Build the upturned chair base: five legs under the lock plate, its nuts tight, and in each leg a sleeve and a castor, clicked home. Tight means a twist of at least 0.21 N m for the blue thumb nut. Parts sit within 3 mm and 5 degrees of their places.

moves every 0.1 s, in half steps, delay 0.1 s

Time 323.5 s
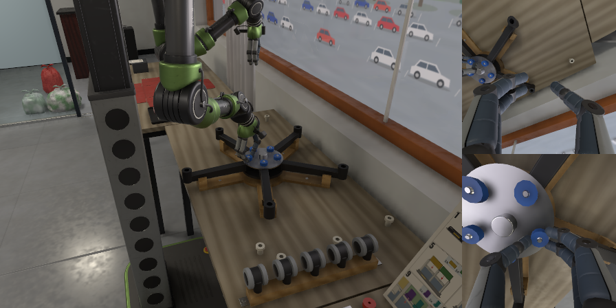C530 R513658527500600500428500431018t500482645i512518646m488515646e469570441 L524592609500600500531500595036t500527645i512475646m488474646e445571564

R498498498500578500500
R498498498500594500500
R500498500500594498500t500520491i500487495
R498498500500574498500
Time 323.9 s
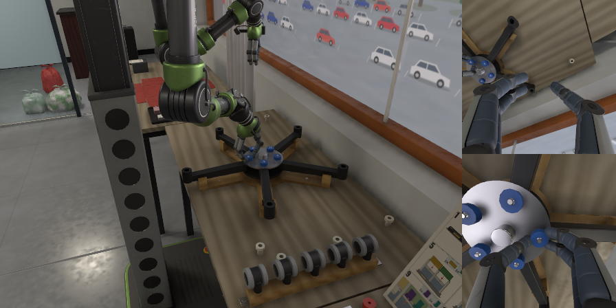C530 R513658527499600500407499463018t500482645i512517646m488515646e472570444 L524592609500600500531500595036t500527645i512475646m488474646e445571564

R498498500500544498500
hold
hold
hold
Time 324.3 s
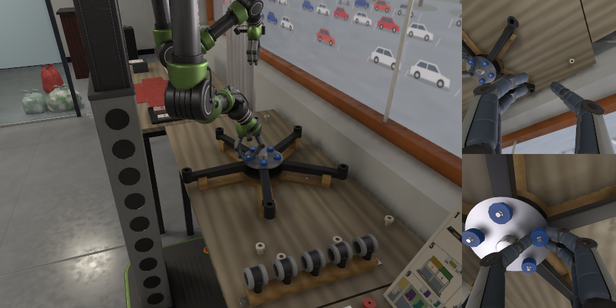C530 R513658527500600501400500493018t500482645i512518646m488515646e474571448 L524592609500600500531500595036t500527645i512475646m488474646e445571563

hold
R499498496500526500500
R499498496500550500500
R499498496498568500500
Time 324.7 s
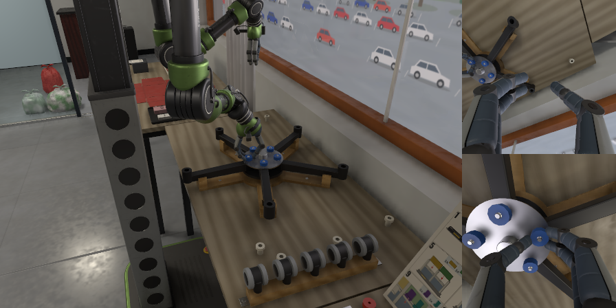C530 R513658527500600501400500500017t500482645i512518646m488514646e474571449 L524592609500600500531500595036t500527645i512475646m488474646e445571563

R499498494498570500500t500519492m500491496
R497498493498552500500m500493497
Rt500518493i500486495
hold
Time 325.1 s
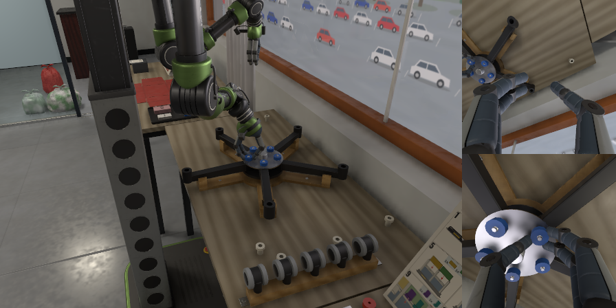C530 R514658527500600500406500533017t500482645i512519646m488512645e476571455 L524592609500600500531500595036t500527645i512475646m488474646e445571563

Rt500519492i500484494m500492497
hold
hold
Rt500510496i500492497m500495498
Rt500499500i500500501m500499500
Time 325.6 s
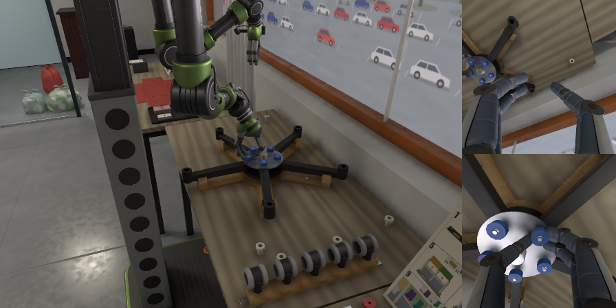C530 R514658527500600500407500536017t500482645i512519646m488513645e476571455 L524592609500600500531500595036t500527645i512475646m488474646e445571563

Rt500498500i500502500m500501500
Rt500498500i500503500m500503500
Rt500497500i500504500m500504500
Rt500494500i500507500m500511501
Rt500494500i500505500m500512501
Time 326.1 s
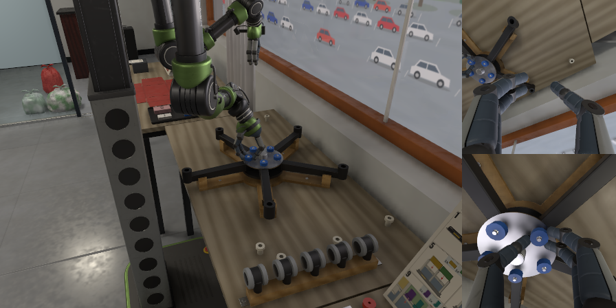C530 R513658527500600500407500537024t500478645i512522647m488515645e476571456 L524592609500600500531500595036t500527645i512475646m488474646e445571563

Rt500496500i500503500m500510501
Rm500504500
Rm500501500
R500490500
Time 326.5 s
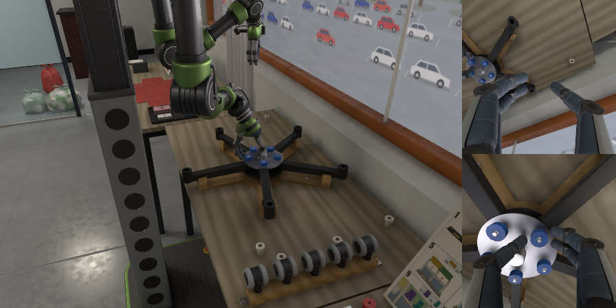C530 R513658527500600500407500537037t500473645i512526647m488527646e476571455 L524592609500600500531500595036t500527645i512475646m488474646e445571563

R498472498
R500456488500506500500
R502448472500516500500
R506454442500534500500
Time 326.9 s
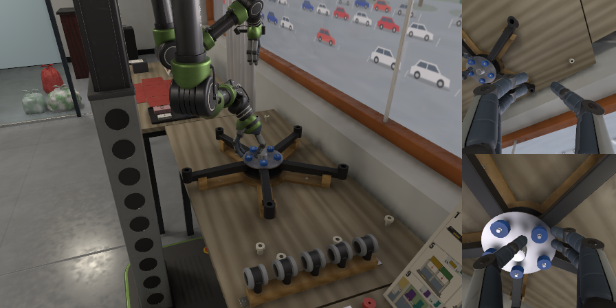C530 R513654526500600500407500537037t500473645i512526647m488526646e475571454 L524592609500600500531500595036t500527645i512475646m488474646e445571564

R511468409502554500500
R516482379502570500500
R520490361500580502500
R520494353500586502500
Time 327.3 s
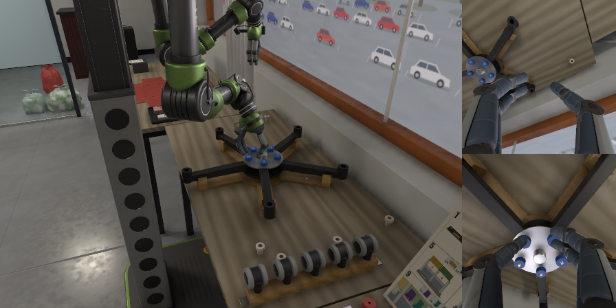C530 R516648513500600501421499561037t500473645i512526647m488526646e472571445 L524592609500600500531500595036t500527645i512475646m488474646e445571564

R520498351498588502500
R519500355498586500500
R518502361498582500500
R517504369498578500500
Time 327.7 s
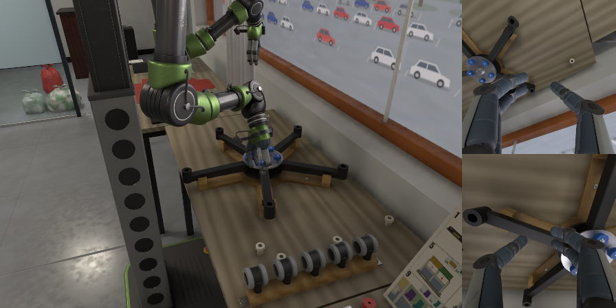C530 R520647488499600502462498592037t500472645i512526647m488526646e461568439 L524592609500600500531500595036t500527645i512475646m488474646e445571564

R516506377498572500500
R515506385498568500500
R516506389498566500500
R516510389498566502500
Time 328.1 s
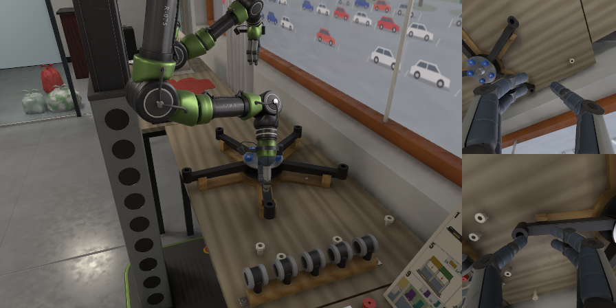C530 R523648466499600502506498600037t500472645i512526647m488526646e451567444 L524592609500600500531500595036t500527645i512475646m488474646e445571564

R517514387498566502500
R517520385496566499500
R518524381496568499500
R518530379496570499500
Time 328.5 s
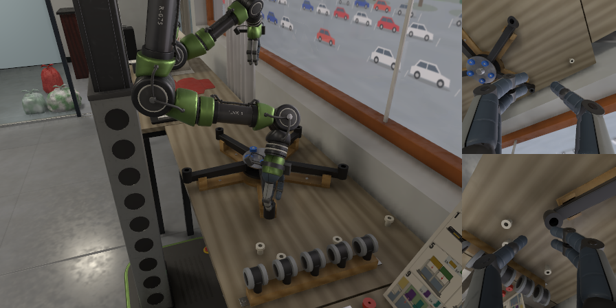C530 R526650447499600502544498590037t500472645i512526647m488526646e452568456 L524592609500600500531500595036t500527645i512475646m488474646e445571564

R518536379496570499500
R516534393496560499500
R512528417496546499500
R508518445498530500500
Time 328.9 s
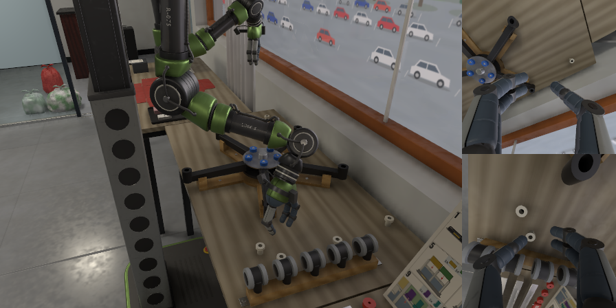C530 R529656427500600501576499564037t500472645i512526647m488526646e465571461 L524592609500600500531500595036t500527645i512475646m488474646e445571564

R504508470498516500500
hold
hold
hold
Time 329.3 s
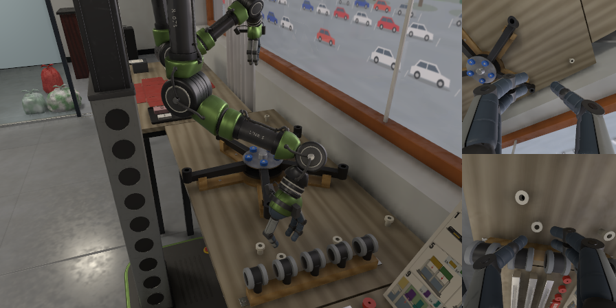C530 R530659420500600501585500553037t500472645i512526647m488526646e471571460 L524592609500600500531500595036t500527645i512475646m488474646e445571563

hold
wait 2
R498500502
hold
hold
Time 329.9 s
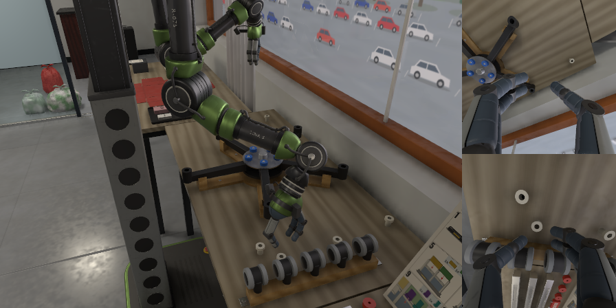C530 R530659420500600500584500554037t500472645i512526647m488526646e471571460 L524592609500600500531500595036t500527645i512475646m488474646e445571564

hold
R496514497i500501500
R495534495
R493556495
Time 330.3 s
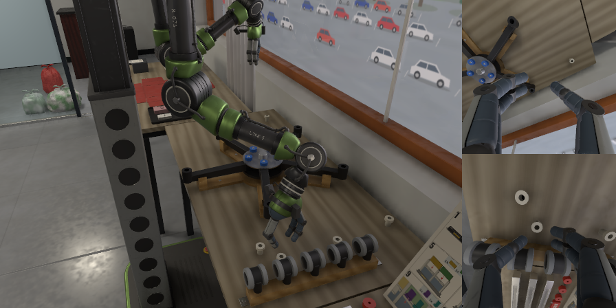C530 R530660420500600500584500554037t500472645i512526647m488526646e471571459 L524592609500600500531500595036t500527645i512475646m488474646e445571564

R494568497
R496564497
R496550497
R498528500
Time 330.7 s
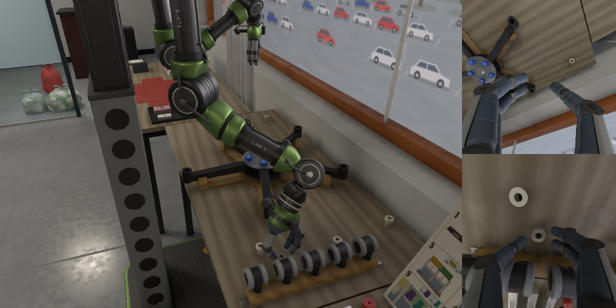C530 R530671419500600500584500554037t500472645i512527647m488526646e475571458 L524592609500600500531500595036t500527645i512475646m488474646e445571564

R498512500
hold
hold
hold
Rt500504500i500495500m500496500
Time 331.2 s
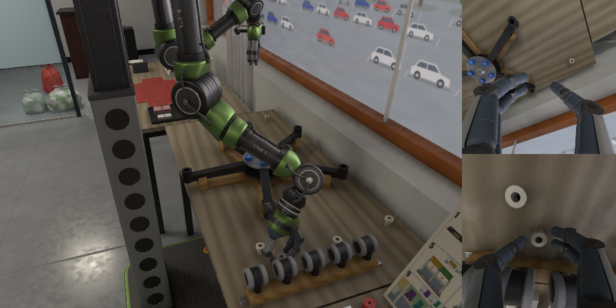C530 R529674419500600500584500554037t500472645i512527647m488526646e477571457 L524592609500600500531500595036t500527645i512475646m488474646e445571564

hold
Rt500504500i500495500m500496500
Rt500504500i500495500m500496500
Rt500504500i500495500m500496500
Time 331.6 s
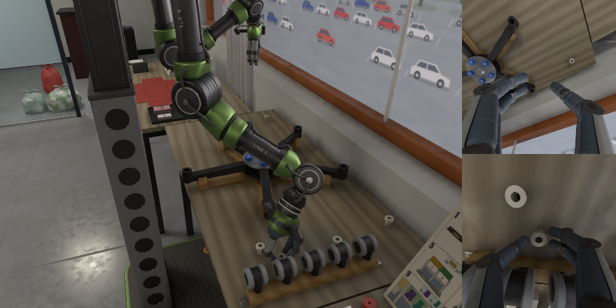C530 R530674419500600500584500554029t500476645i512522647m488523646e477571457 L524592609500600500531500595036t500527645i512475646m488474646e445571564

Rt500504500i500495500m500496500
Rt500504500i500495500m500496500
Rt500504500i500495500m500496500
Rt500499501i500498500m500496501
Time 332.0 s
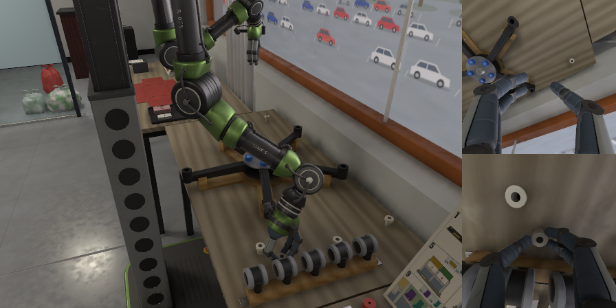C530 R529674419500600500584500554020t500481645i512517647m488518646e477571457 L524592609500600500531500595036t500527645i512475646m488474646e445571564

Rt500499500i500500499m500496500
Rt500503499i500497499m500499499
Rt500509497i500494498m500497498
Rt500508498i500495499m500499499
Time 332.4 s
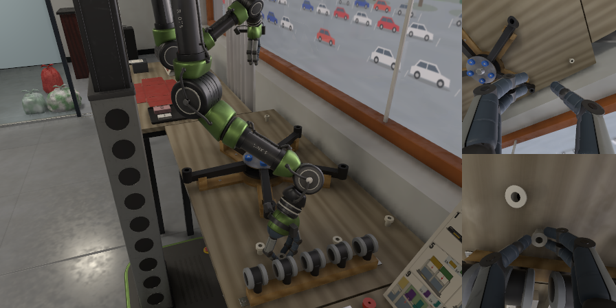C530 R529673419500600500584500554018t500481645i512516646m488516646e477571457 L524592609500600500531500595036t500527645i512475646m488474646e445571564

Rt500507498i500494499m500496499
R498490500i500493498
R498472500t500506498m500494498
R498456502t500507498i500492497
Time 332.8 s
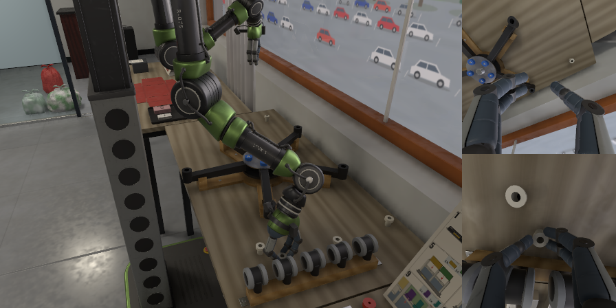C530 R530673419500600500584500554016t500483645i512515647m488517646e477571457 L524592609500600500531500595036t500527645i512475646m488474646e445571564

R498446500
R498454500
R498472500t500508497m500494498
hold
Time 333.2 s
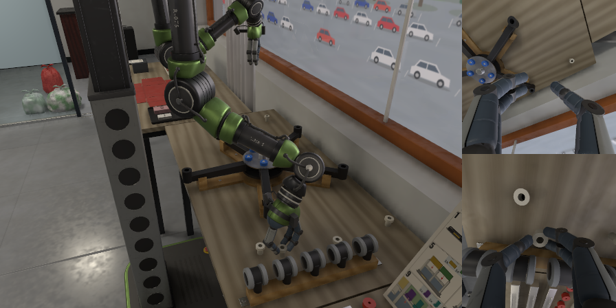C530 R529665419500600500584500554016t500483645i512515647m488516646e473571459 L524592609500600500531500595036t500527645i512475646m488474646e445571564

hold
Ri500492497
Rt500508497
R498498502500498500500i500491497m500493498
R498492512500490500500t500509497
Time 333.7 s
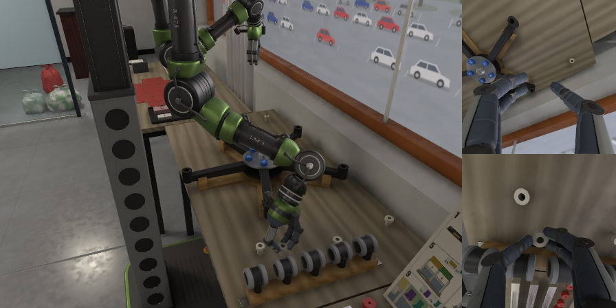C530 R529664419500600500584500554016t500483645i512515647m488516646e472571459 L524592609500600500531500595036t500527645i512475646m488474646e445571564

R498482528500476502500
R497468550499456504500
R494456570499438504500
R494446584499424504500
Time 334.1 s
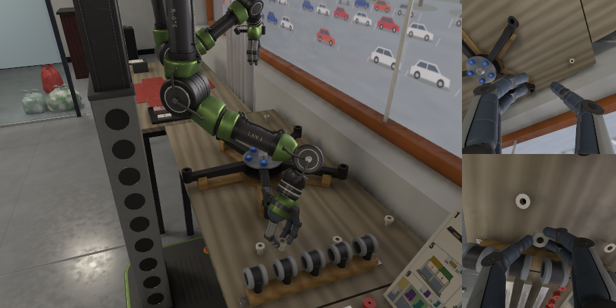C530 R529661423499600500577501564016t500483645i512515647m488516646e469571460 L524592609500600500531500595036t500527645i512475646m488474646e445571564

R492442594501416504500
R490442594503412505500
R489444591505412505500
R487452587508412503500
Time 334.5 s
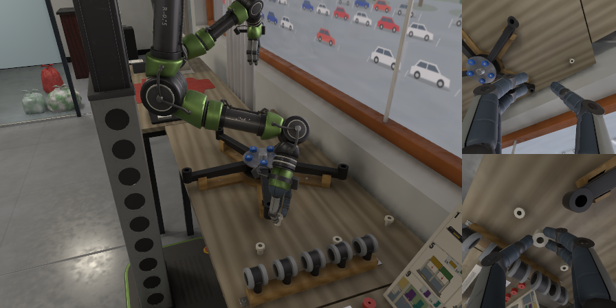C530 R528652438496600498539503592016t500483645i512515647m488516646e455569458 L524592609500600500531500595036t500527645i512475646m488474646e445571564

R486462581510414499500
R484482568510426498500
R484502552508440497500
R489524533507462497500
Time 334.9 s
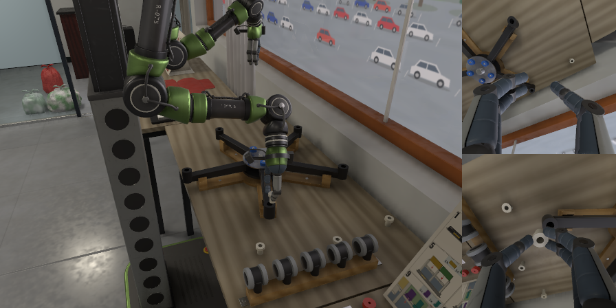C530 R526645453496600500489499599016t500483645i512515647m488516646e446566449 L524592609500600500531500595036t500527645i512475646m488474646e446571564

R496536516
R497530506
hold
hold
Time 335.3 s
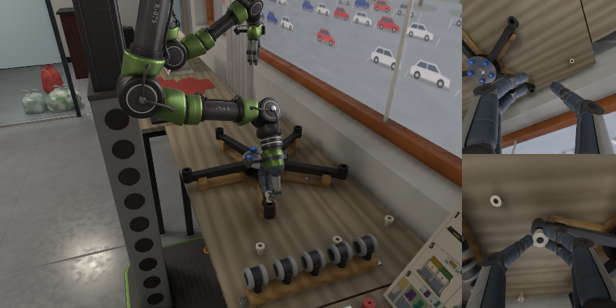C530 R525650457496600502472497596016t500483645i512515647m488516646e445565446 L524592609500600500531500595036t500527645i512475646m488474646e445571564

hold
R498500498
hold
R500502498
R502504500
R502510500
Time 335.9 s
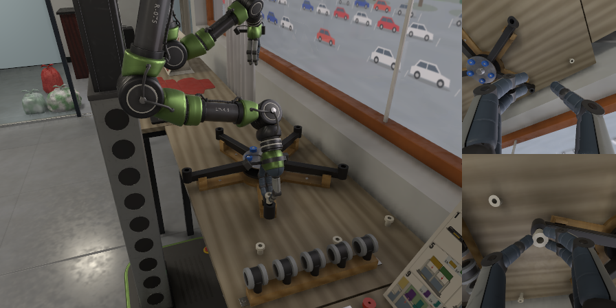C530 R525650457497600503472497596016t500483645i512515647m488516646e445565447 L524592609500600500531500595036t500527645i512475646m488474646e445571564

R500518500
R500524500
R498528500i500490496
R498524500
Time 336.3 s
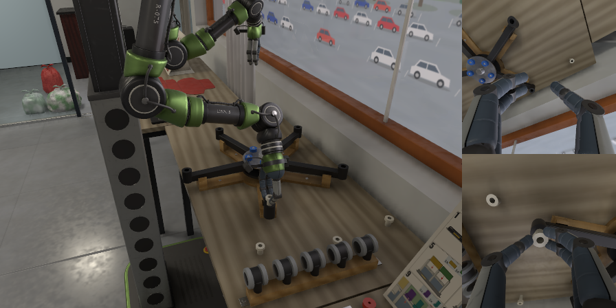C530 R525653457496600503472497596016t500483645i512515647m488516646e446566447 L524592609500600500531500595036t500527645i512475646m488474646e445571564

hold
hold
hold
hold
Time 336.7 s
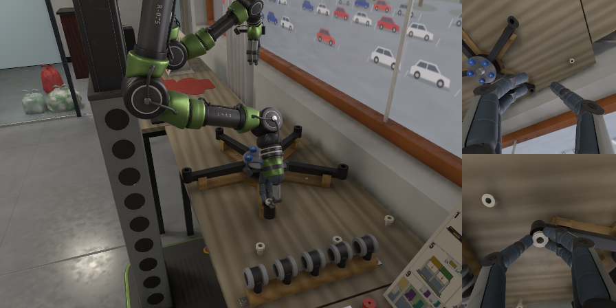C530 R525656457496600503472497596015t500483645i512515646m488516646e447566447 L524592609500600500531500595036t500527645i512475646m488474646e445571564

Rt500505499i500495499m500496499
Rt500501500i500499500m500499500
Rt500499500i500502500m500502500
Rt500498500i500503500m500503500
Rt500496500i500504500m500504500
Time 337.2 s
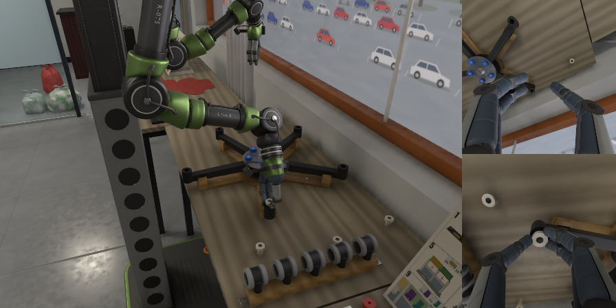C530 R525656457497600503472497596018t500482646i512516647m488517646e447566447 L524592609500600500531500595036t500527645i512475646m488474646e445571564

Rt500492500i500510500m500509500
hold
Ri500506500
Rm500502500
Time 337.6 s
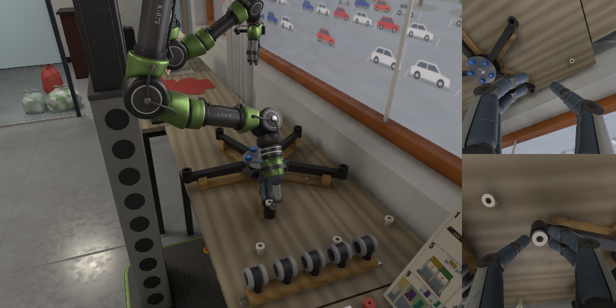C530 R525656457496600503472497596032t500475646i512524647m488524646e447566447 L524592609500600500531500595036t500527645i512475646m488474646e445571564

hold
R500490500
R500472500
R499452496500506502500
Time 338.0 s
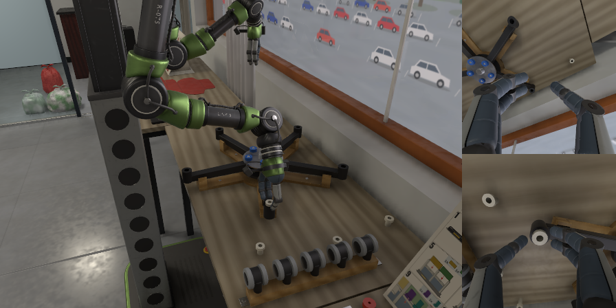C530 R525656457497600503472497596036t500473646i512526647m488526646e447566447 L524592609500600500531500595036t500527645i512475646m488474646e445571564

R496432487498520502500
R496436475495544503500
R494458461493572505500
R489490448491594507500
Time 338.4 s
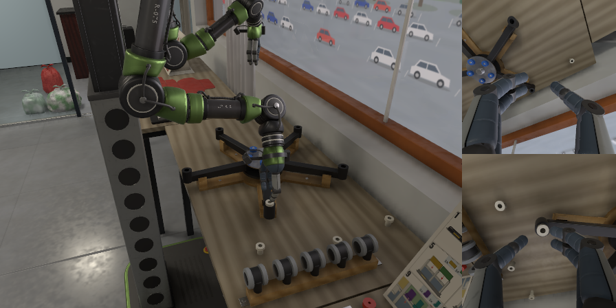C530 R525645454496600502488498599036t500473646i512526647m488526646e445566448 L524592609500600500531500595036t500527645i512475646m488474646e445571564

R485518437489608506500
R480536430490614502500
R474546427490616499500
R468548427493612495500
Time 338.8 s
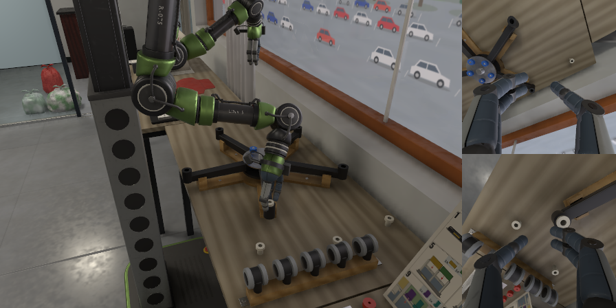C530 R523649444494600500550503586036t500473646i512526647m488526646e451568456 L524592609500600500531500595036t500527645i512475646m488474646e445571564

R466548428495604493500
R467542438497588492500
R474532454499566494500
R482520471499542496500
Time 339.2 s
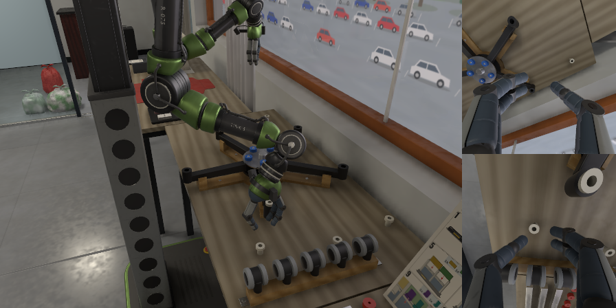C530 R518657432499600500590501543036t500473646i512526647m488526646e457569462 L524592609500600500531500595036t500527645i512475646m488474646e445571564

R492508485
R497502493
hold
hold
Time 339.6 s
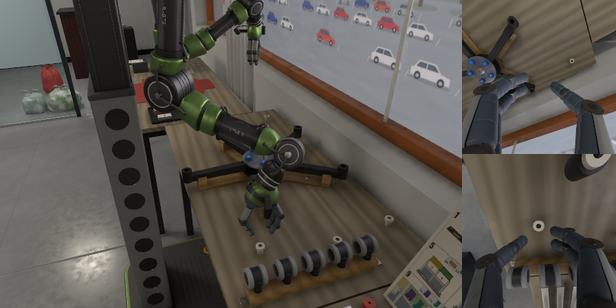C530 R516658429500600500595500530036t500473646i512526647m488526646e459570464 L524592609500600500531500595036t500527645i512475646m488474646e445571564

R498500500
R498502500t500499500i500501500m500501500
R498516500
R498534502
R498554502
R496568501
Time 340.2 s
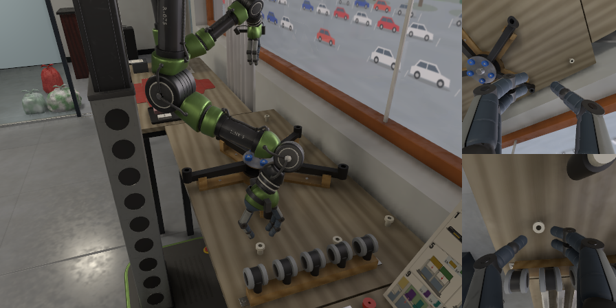C530 R516662429500600500595500530038t500472646i512526647m488527647e460570464 L524592609500600500531500595036t500527645i512475646m488474646e445571564

R496564499
R498550500
R498530500
hold
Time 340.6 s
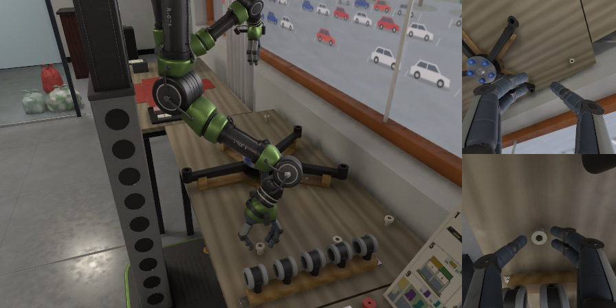C530 R516673429500600500595500530038t500472646i512527647m488527647e465571462 L524592609500600500531500595036t500527645i512475646m488474646e445571564

hold
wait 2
Rt500505500i500494500m500495500
hold
Rt500505500m500495500
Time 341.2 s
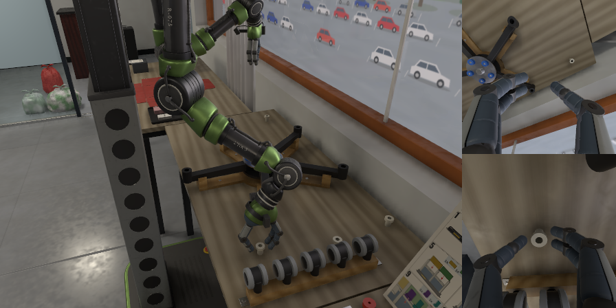C530 R516674429500600500595500530036t500473646i512526647m488526647e466571461 L524592609500600500531500595036t500527645i512475646m488474646e445571564

Rt500505500i500494500m500495500
Rt500505500i500494500m500495500
Rt500505500i500494500m500495500
Rt500505500i500494500m500495500
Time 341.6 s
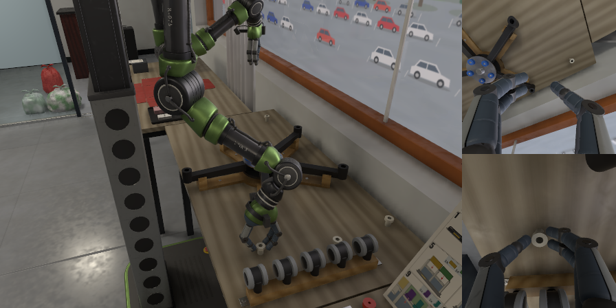C530 R516674429500600500595500531023t500480646i512518647m488520647e466571461 L524592609500600500531500595036t500527645i512475646m488474646e445571564

Rt500501500i500499500m500495500
Rt500503499i500497499m500498500
Rt500507497i500494497m500496498
Rt500512495i500491496m500494497
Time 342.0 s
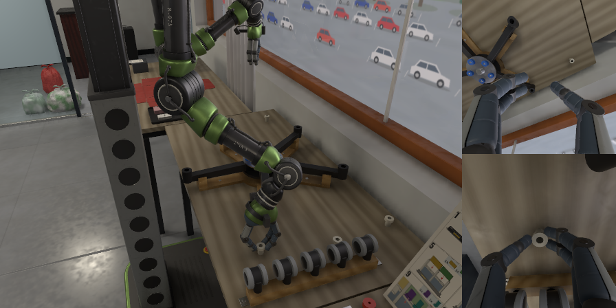C530 R516674429500600500595500531019t500481646i512516647m488517647e466571461 L524592609500600500531500595036t500527645i512475646m488474646e445571564

Rm500492497
R498490500
R498472500i500491497
R498456500
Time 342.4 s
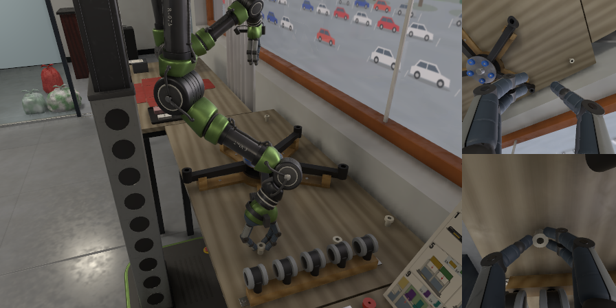C530 R516673429500600500595500530017t500483645i512515646m488517646e466571461 L524592609500600500531500595036t500527645i512475646m488474646e445571564

R498446500
R498454500
hold
hold
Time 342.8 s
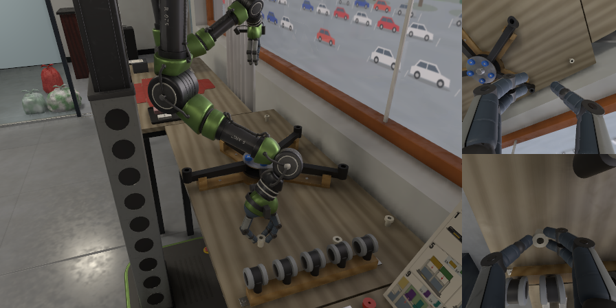C530 R516665429500600500595500530017t500483645i512515646m488517646e462570463 L524592609500600500531500595036t500527645i512475646m488474646e445571564

hold
R498498500
hold
R498498502500498500500
R492494511495488503500
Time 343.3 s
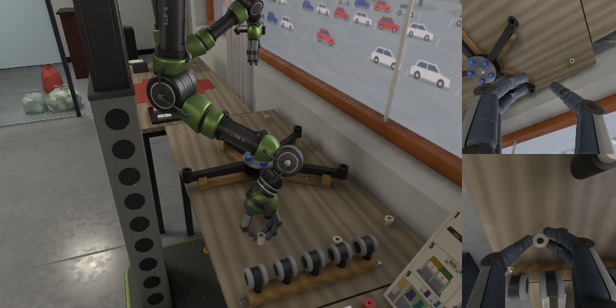C530 R516664429500600500595500531017t500483645i512515646m488517646e461570463 L524592609500600500531500595036t500527645i512475646m488474646e445571564

R486488524493474509500
R477484543487458516500
R469480558487446520500
R457482572489444517500m500491497
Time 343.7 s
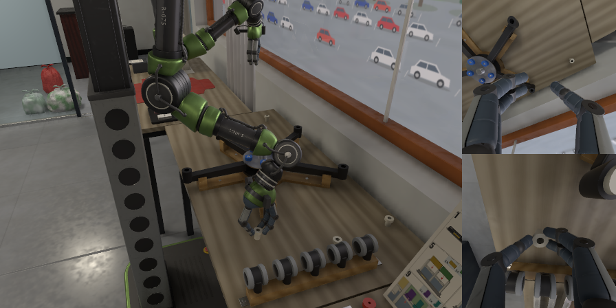C530 R514662434494600494588508546017t500483645i512515646m488517646e458569462 L524592609500600500531500595036t500527645i512475646m488474646e445571564

R443486583495450507500
R430490589503466496500
R420492593510482487500
R418490591514496484500
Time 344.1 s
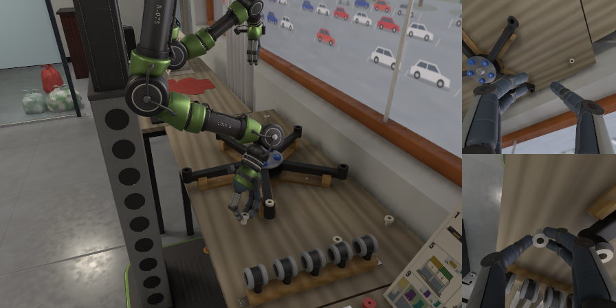C530 R504660449493599489572513568016t500483645i512515646m488517646e448567452 L524592609500600500531500595036t500527645i512475646m488474646e445571564

R421488585514506484500
R430484579512514488500
R434482575509518491500
R438480576509520495500
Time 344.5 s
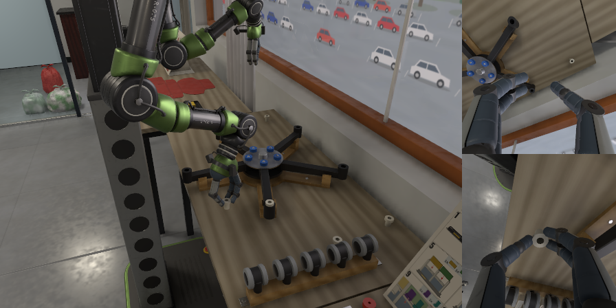C530 R491658463502600495575502566016t500483645i512515646m488517646e442562434 L524592609500600500531500595036t500527645i512475646m488474646e445571564

R438478578507520497500
R435474581506522499500
R433472587506524499500
R427470594506528499500
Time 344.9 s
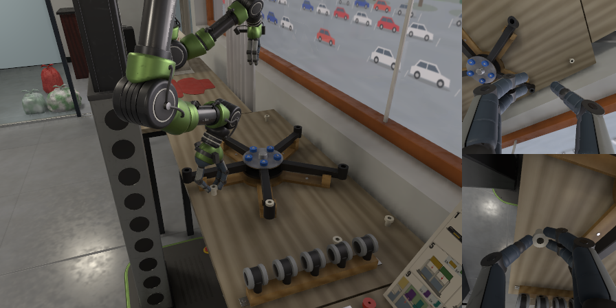C530 R481654477505600498582497558016t500483645i512515646m488517646e455561420 L524592609500600500531500595036t500527645i512475646m488474646e445571564

R422468604504532501500
R415466613504534503500
R410466618504534503500
R418478605504532503500
